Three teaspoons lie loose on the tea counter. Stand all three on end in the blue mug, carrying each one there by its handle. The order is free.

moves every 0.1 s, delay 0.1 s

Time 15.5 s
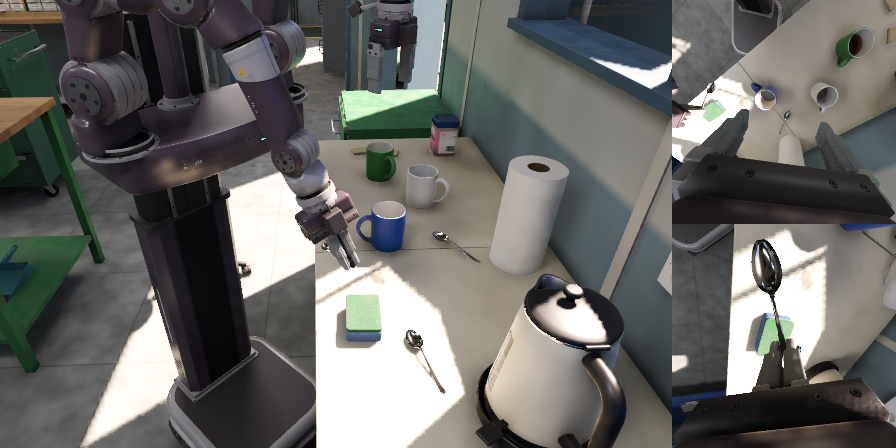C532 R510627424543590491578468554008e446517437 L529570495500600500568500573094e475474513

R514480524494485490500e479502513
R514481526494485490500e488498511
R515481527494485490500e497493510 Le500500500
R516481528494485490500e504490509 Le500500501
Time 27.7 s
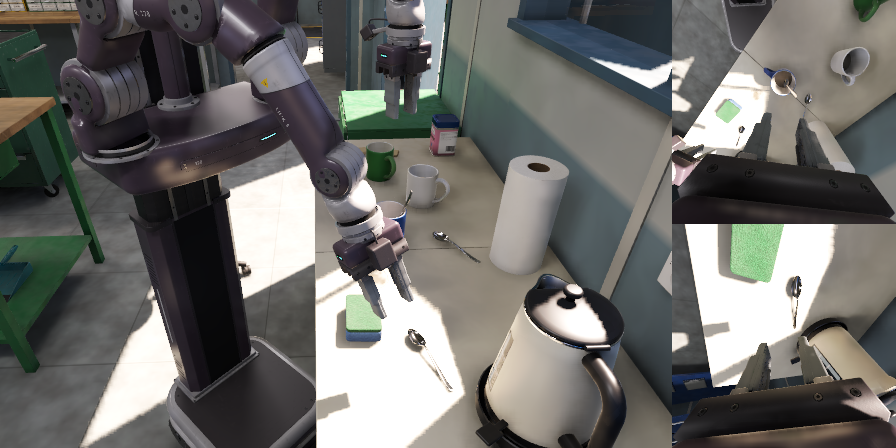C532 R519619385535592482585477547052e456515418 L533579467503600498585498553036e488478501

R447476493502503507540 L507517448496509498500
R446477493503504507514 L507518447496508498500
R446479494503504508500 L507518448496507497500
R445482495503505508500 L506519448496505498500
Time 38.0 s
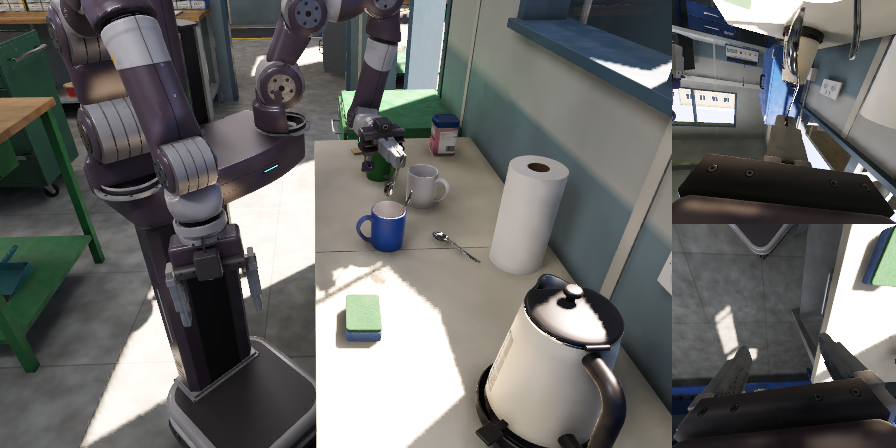C532 R459619380509599489597494525094e424510421 L532603466526504404596499526002e527535525

L498534500
L498534500
L499531500
L499527500
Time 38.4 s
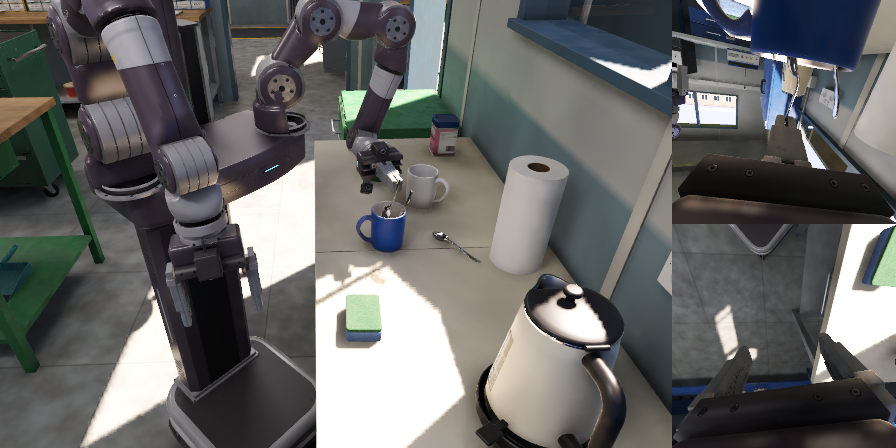C532 R459619380509599489597494525094e424510421 L532618466526504404596499526002e533550526

L498523500
L498517500
L499512501
L499506501
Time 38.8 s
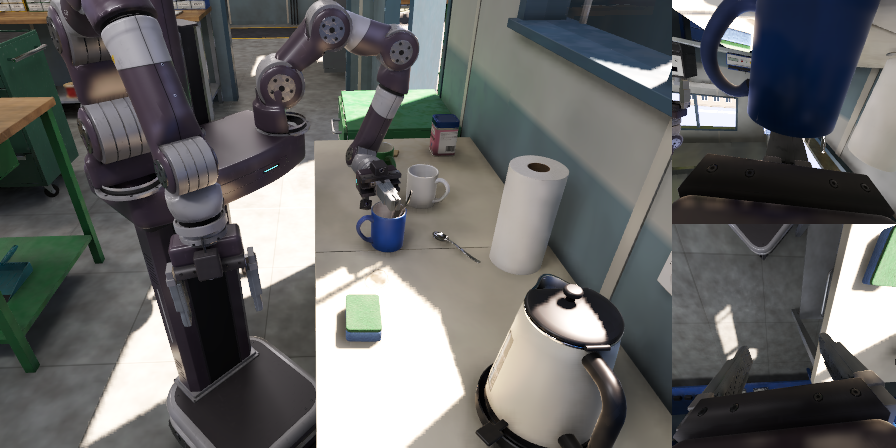C532 R459619380509599489597494525094e424510421 L532626466526504404596499526002e534558526

L499502500
hold
hold
L499498500500500500528
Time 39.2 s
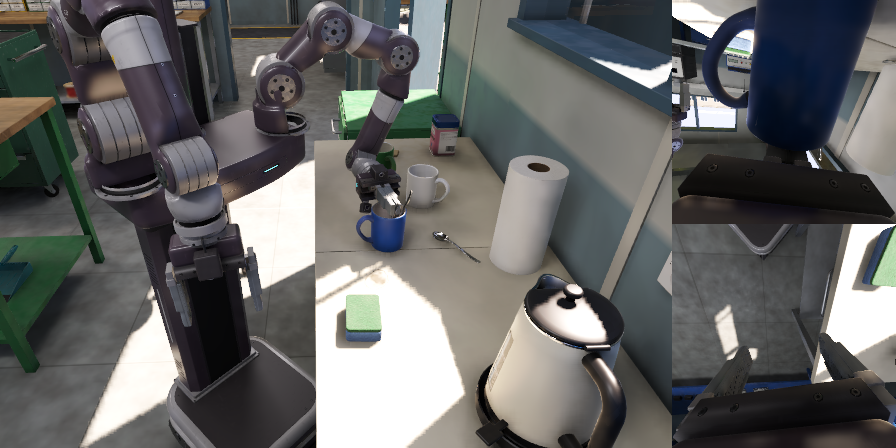C532 R459619380509599489597494525094e424510421 L532628466527505404596499527002e535560526

hold
hold
hold
hold
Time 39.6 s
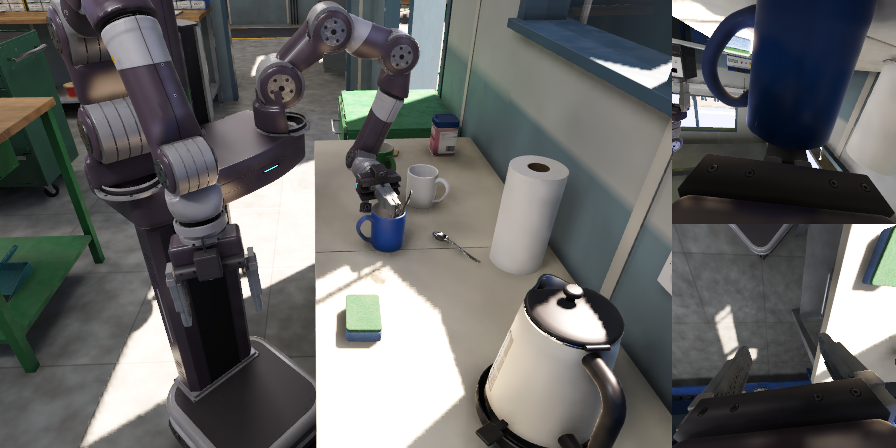C532 R459619380509599489597494525094e424510421 L532628466527505404596499527004e535559526

hold
L499497501
L500484504500499500500
L501469506500497501500
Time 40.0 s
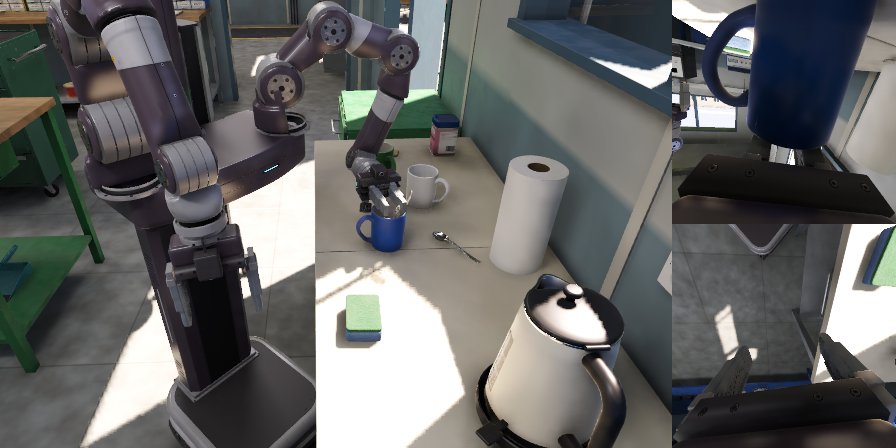C532 R459619380509599489597494525094e424510421 L532627466527505404596499527030e534557527

L506460506501494505500
L510461504502492508500
L512471502505490509500
L513482501509489510506
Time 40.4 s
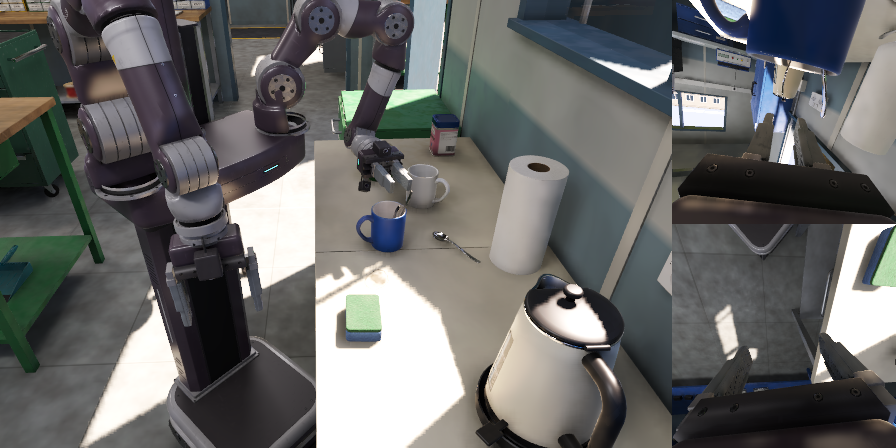C532 R459619380509599489597494525094e424510421 L535613468534509406594505534030e529541527

L513489500511488509500
L512492500513489508500
L512495500515491507500
L512497500516492506500
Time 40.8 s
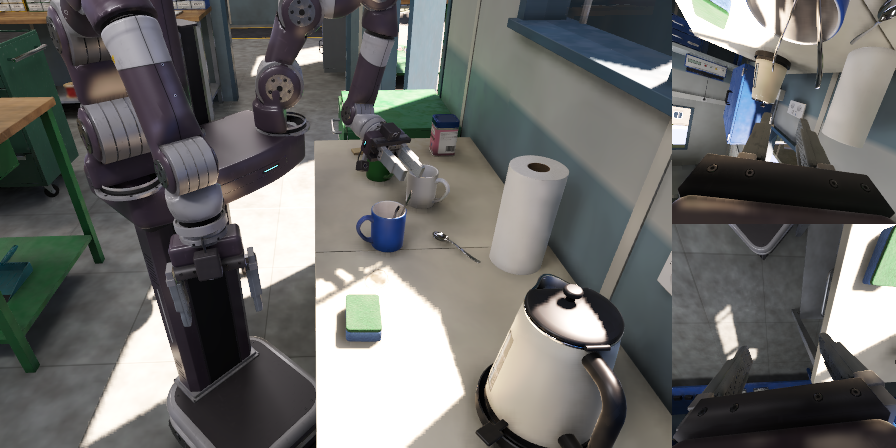C532 R459619380509599489597494525094e424510421 L542608468547532418585510552036e517519516

L512498500517493506500e464468479
L513499500518494505500e462472483
L513500500518494504500e465479486
L513501500519495503500e472484488
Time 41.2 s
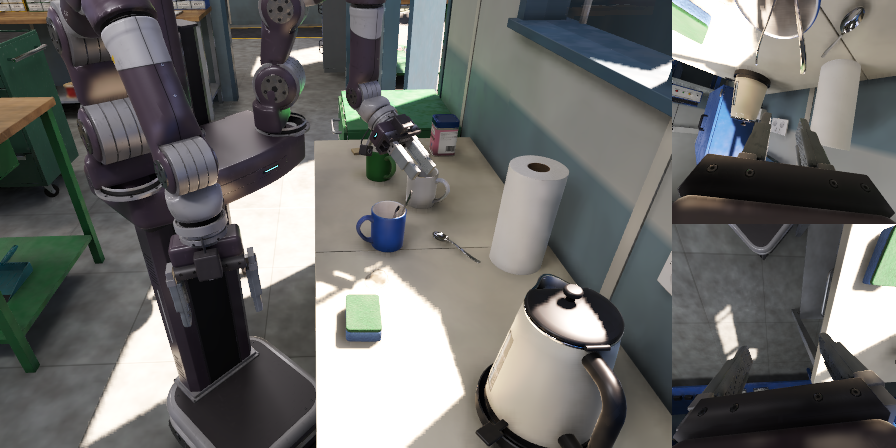C532 R459619380509599489597494525094e424510421 L547607468551552432579503561036e506509510

L514501501519496502500e479488489
L514503501519496501500
L515505501520497501500
L518506500520497502500
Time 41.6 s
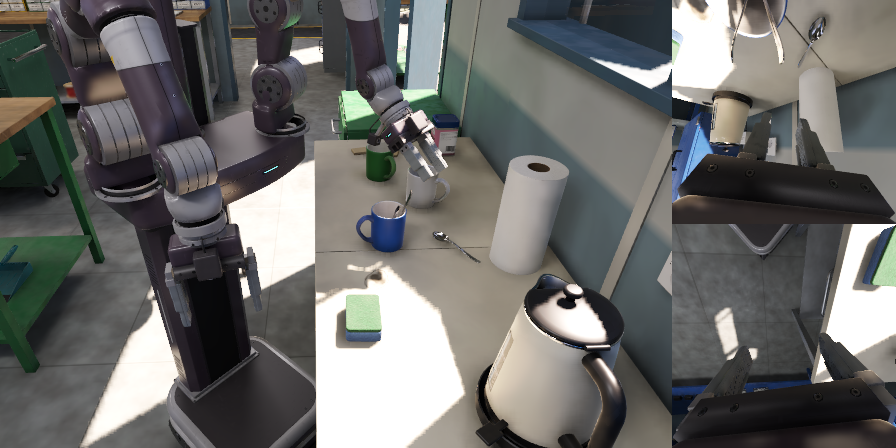C532 R459619380509599489597494525094e424511422 L553608468554570452575487565036e497504505

L523512497518498506500
L527519495515499510500
L528528495512499513500
L526535495510499515500
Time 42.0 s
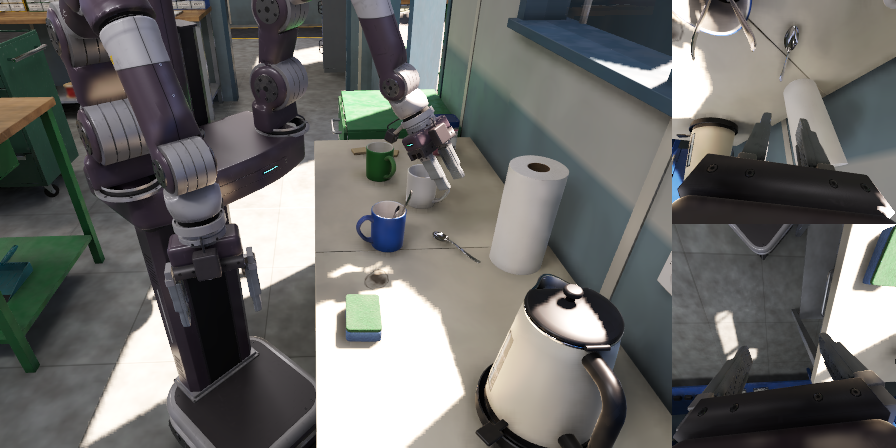C532 R459619380509599489597494525094e424511422 L565615466546585476575477562036e506510497

L521539497507500516500
L515539500504500515500
L508532500499499512500
L503522500495498509500
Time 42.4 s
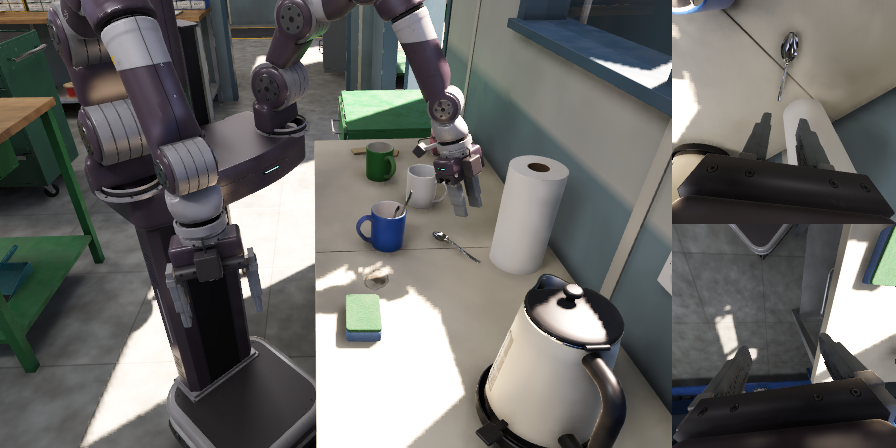C532 R459619380509599489597494525094e424511422 L573632464525596484579489561036e521522491

L500519500494499506500
L500519500496499503500
L499513500
hold
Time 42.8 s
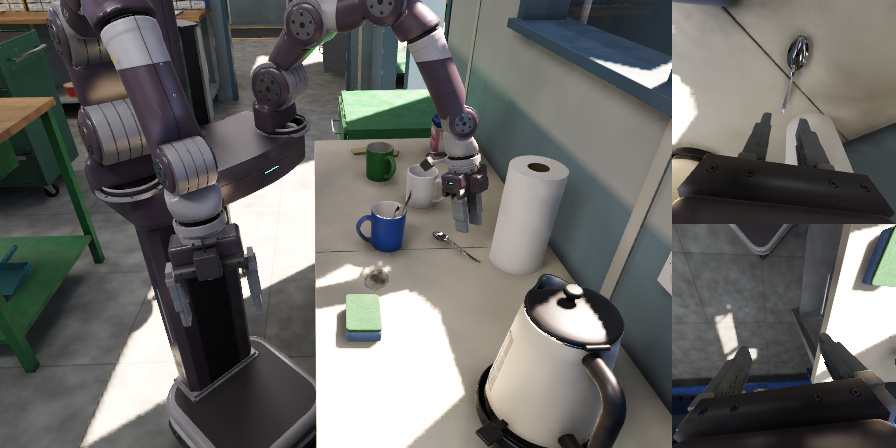C532 R459619380509599489597494525094e424511422 L573639463517596478578500562036e525528492

L499499501
L499499501500500500500
L499499501
L500500500500500500490
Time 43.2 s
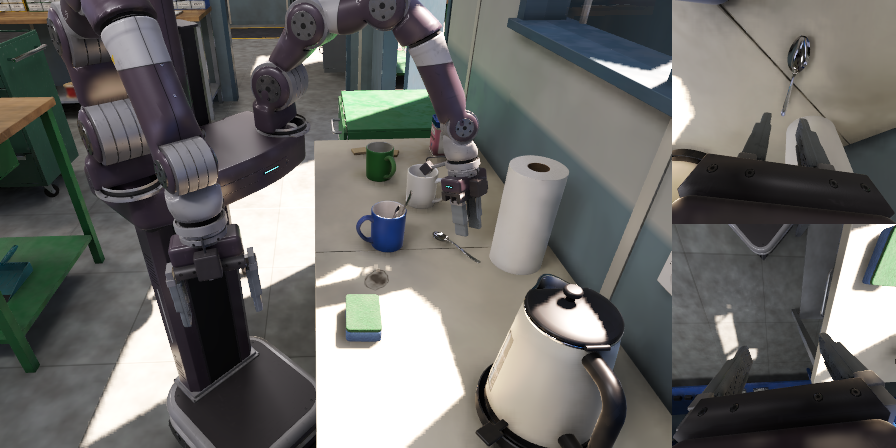C532 R459619380509599489597494525094e424511422 L573641463517596478578500562036e526529492

L504508496
L508516492500501500500
L508521492
L505522494
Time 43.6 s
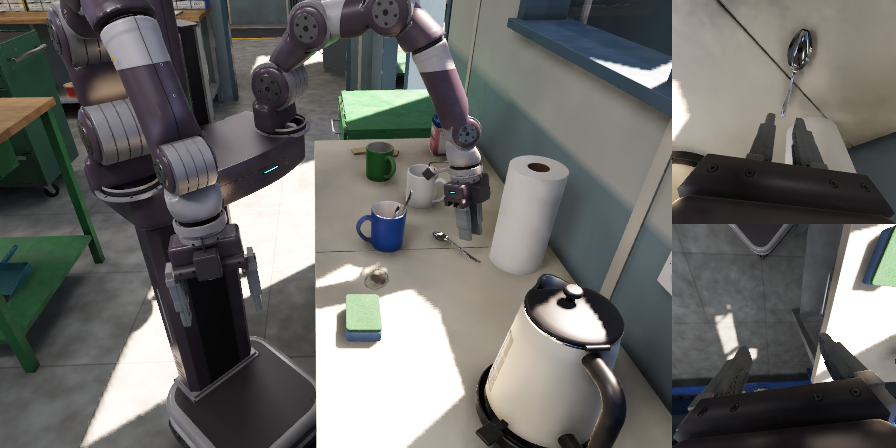C532 R459619380509599489597494525094e424511422 L576646461517596478579500562026e529535490

L502520497
L500516499
L499512500
L499509501
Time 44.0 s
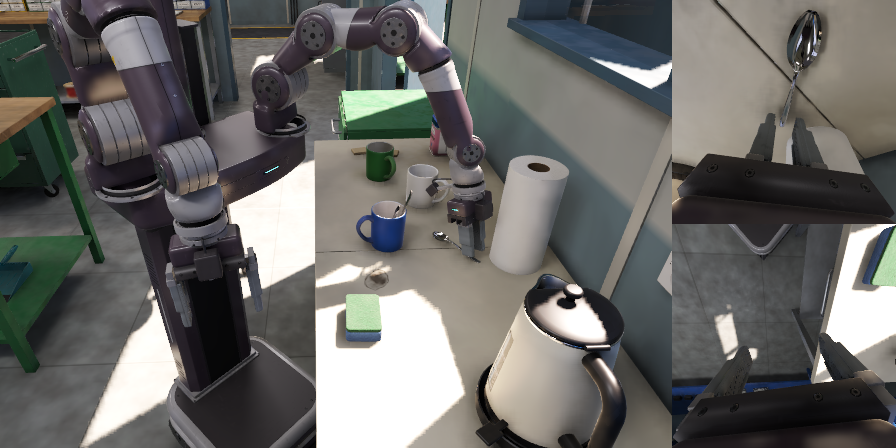C532 R459619380509599489597494525094e424511422 L577654460517596478579500562026e532542488

L499505501
hold
hold
L499500500500501500474
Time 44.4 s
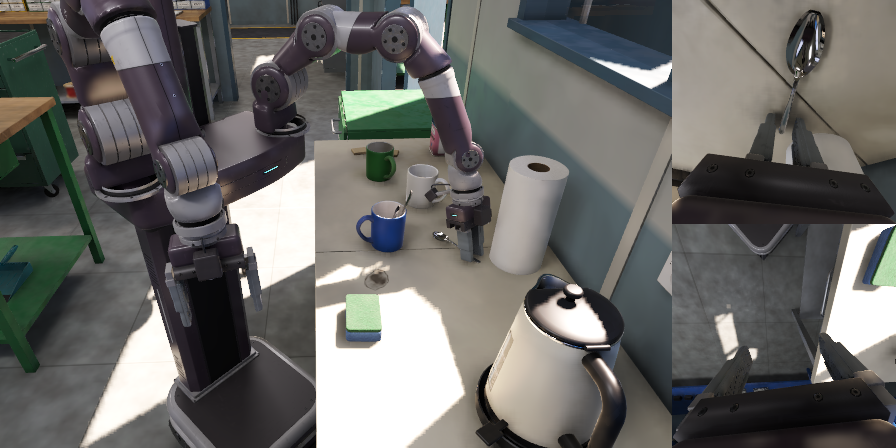C532 R459619380509599489597494525094e424511422 L577656460517596478579500562026e532543488

hold
L500500500500500500500
hold
hold
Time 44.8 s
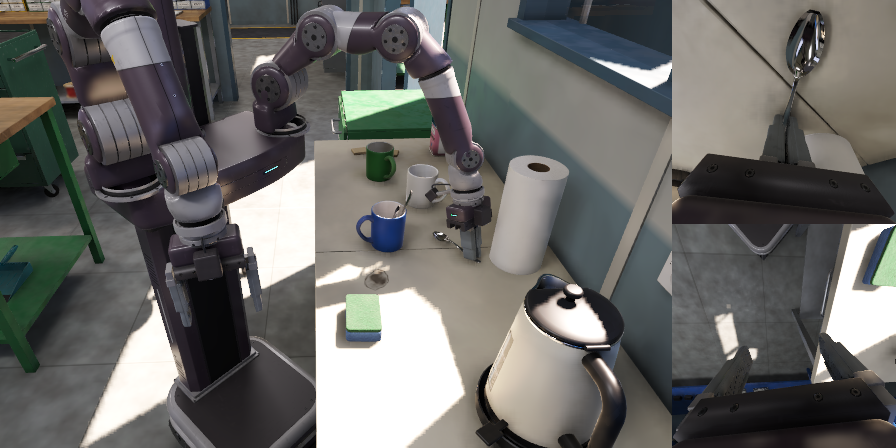C532 R459619380509599489597494525094e424511422 L577656460517596478579500561007e532543488

hold
L497484501
L495468502
L491460504502502496500
L488459506505504493500
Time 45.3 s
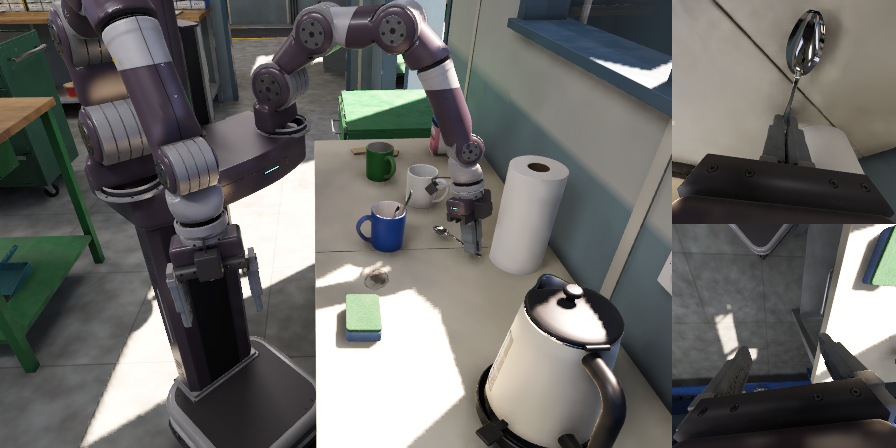C532 R459619380509599489597494525094e424511422 L576648460518596478579499561007e527533490

L485461507506505490500
L483463508505506488500
L478461508502508486500
L472458509499509486500
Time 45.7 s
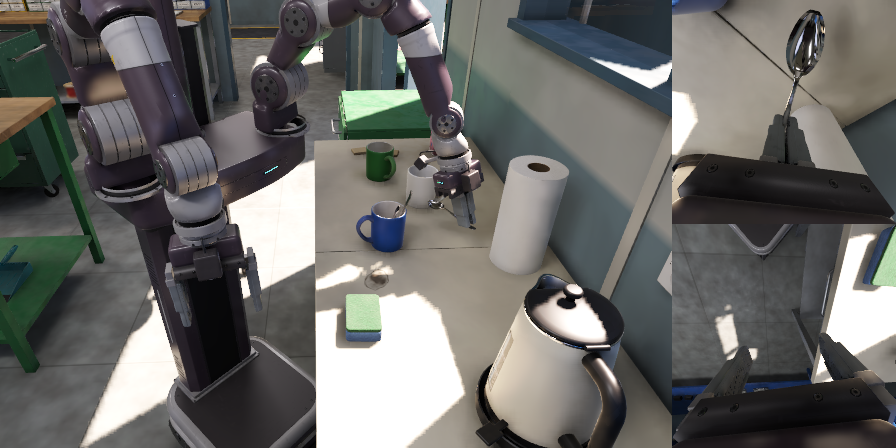C532 R459619380509599489597494525094e424511422 L570631463532593483582482554007e515517492

L466459511497508486500
L464461512497508486500
L463464512497509486500
L463469511497509486500
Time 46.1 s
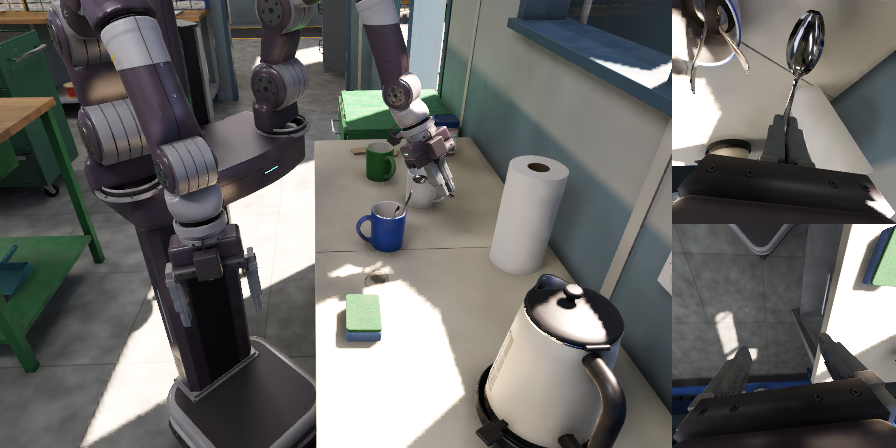C532 R459619380509599489597494525094e424511422 L556614468548584474583466545007e495504501

L469477509493507489500
L478484505489506494500
L487491501486505500500
L493496498483503504500
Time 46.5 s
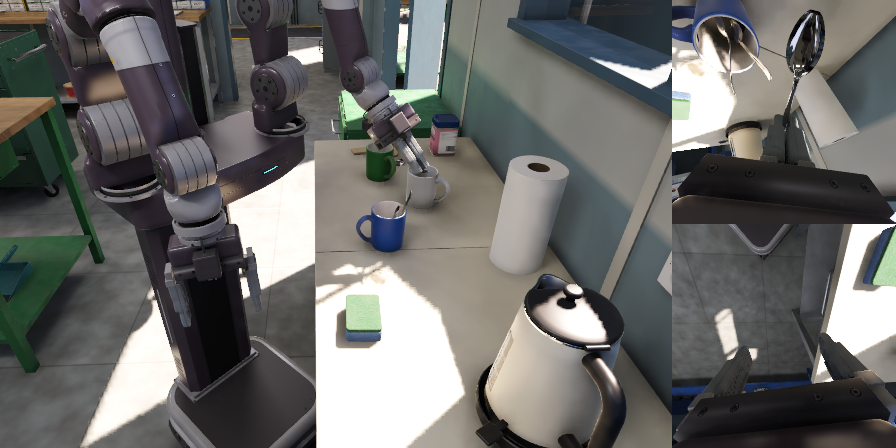C532 R459619380509599489597494525094e424511422 L544606471556573459582460541007e486501508

L496498496482503505500
L497497496482503504500
L497496497481504503500
L496495498481504503500
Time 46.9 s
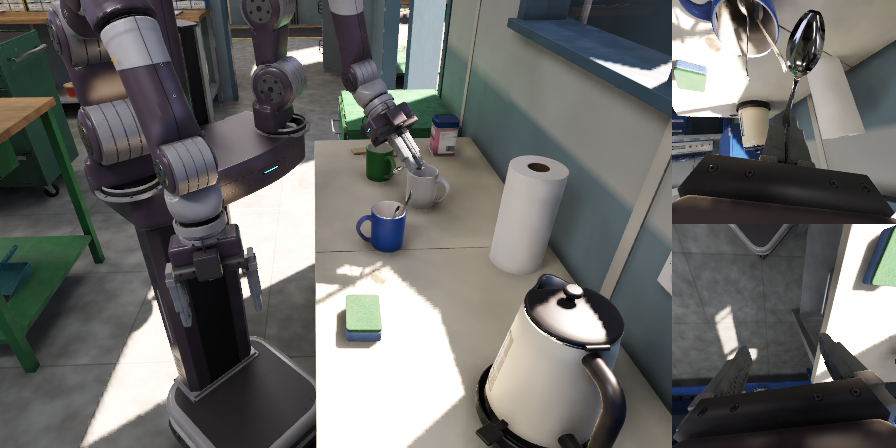C532 R459619380509599489597494525094e424511422 L543605470549565442586475545007e492502509

L497495498482504501500
L497495498482505500500
L497495498482506499500
L497495498482507498500
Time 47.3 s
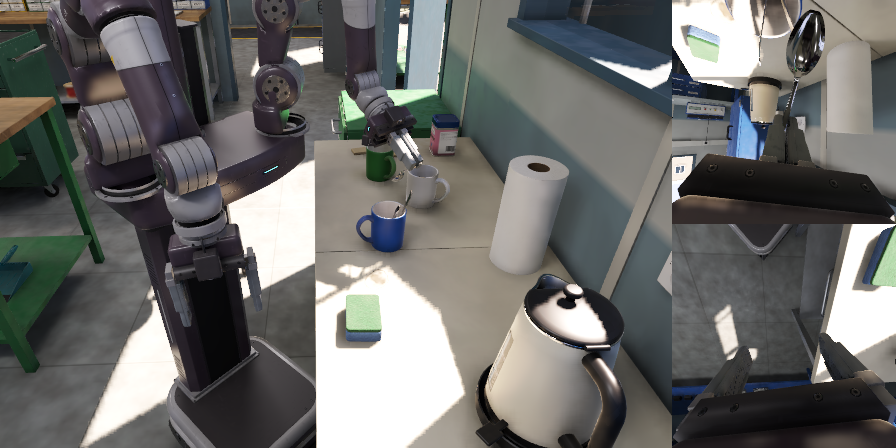C532 R459619380509599489597494525094e424511422 L542603468542545421590492544007e507510516

L496495498482508498500
L496495499484508498500
L496494499485509497500
L494494500485509496500
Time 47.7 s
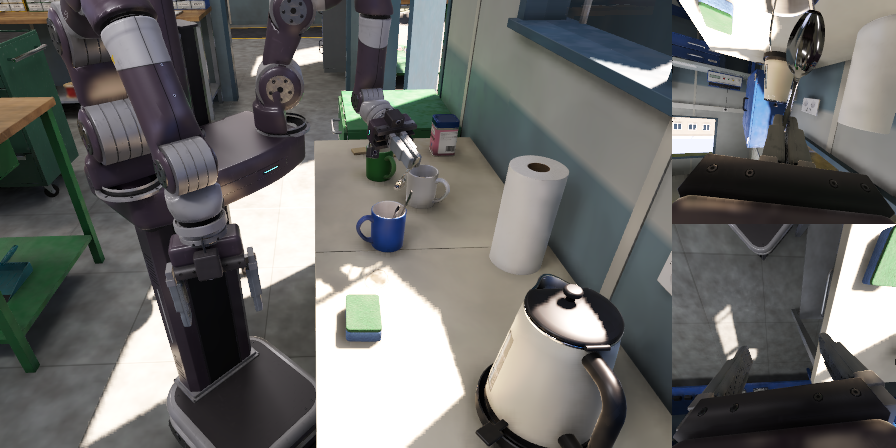C532 R459619380509599489597494525094e424511422 L540601468533523408594500534007e518520522

L491494502488507496500
L488495503491505497500
L485498504495501498500
L484501505498497499500
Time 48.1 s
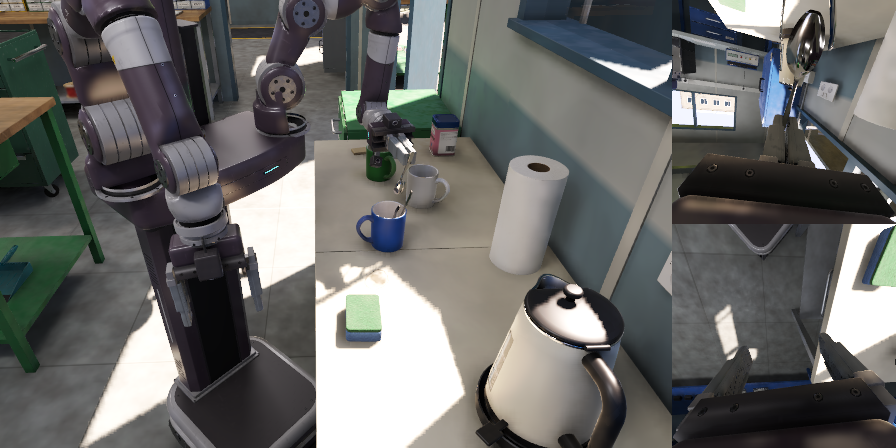C532 R459619380509599489597494525094e424511422 L536599469525506403597500525007e522527527

Re500499500 L489501504500497500500e494503504
L495500501
hold
hold
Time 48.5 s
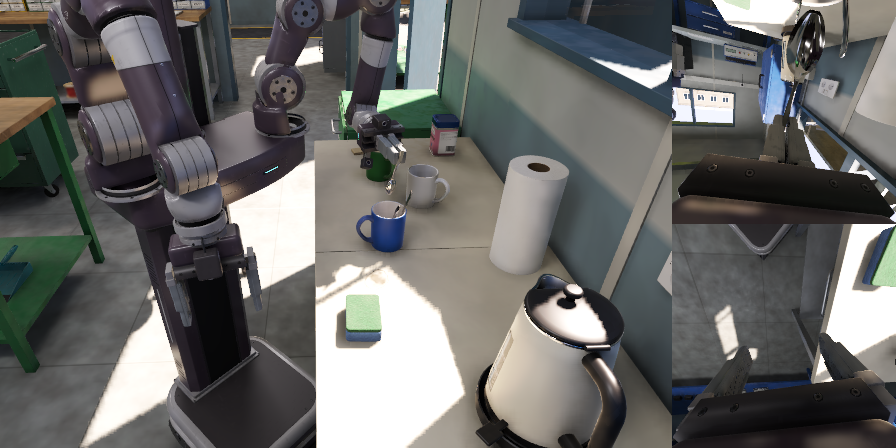C532 R459619380509599489597494525094e424510421 L533599470528505404596500528007e521528528

Re503496495 L499512502e512514505
L499525504
L499533504
L499535503
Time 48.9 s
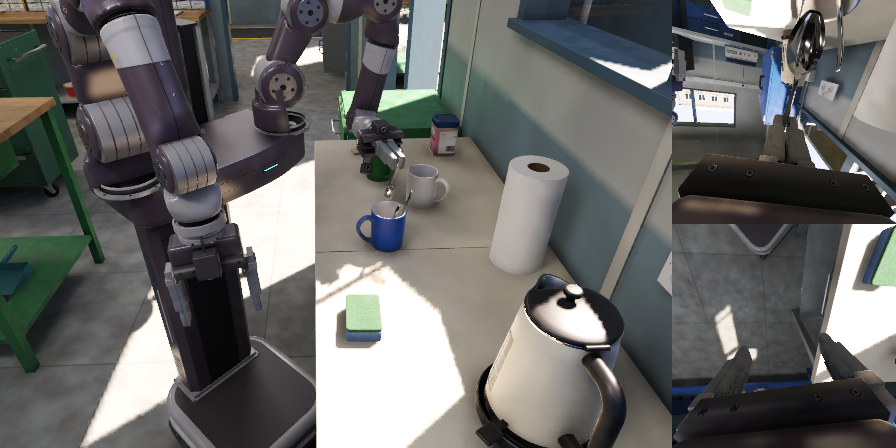C532 R459619380509599489597494525094e425509420 L533607471528505404596500528007e527538531

L498533503
L498531502
L498528501
L499523501
